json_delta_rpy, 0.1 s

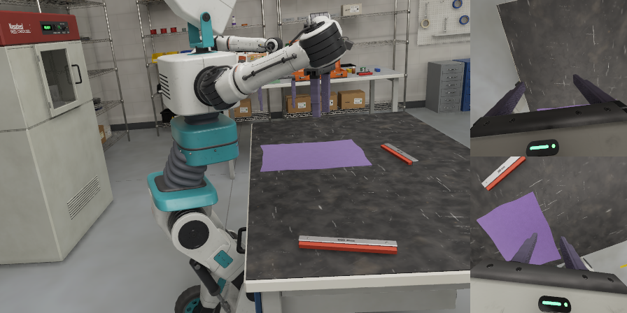R 374 -215 336, 0 0 -100, -81 -58 -1, 60. L 448 276 265, 0 0 -100, 92 -40 0, 128. Base. Camera -248 -1267 606, 28 91 -31, 94 -32 -9

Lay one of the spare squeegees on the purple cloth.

{"right": {"position": {"x": -8.3, "y": -20.1, "z": -3.6}, "rotation": {"roll": 0.2, "pitch": -0.2, "yaw": -7.1}}, "left": {"position": {"x": -0.1, "y": 0.0, "z": 0.4}}}
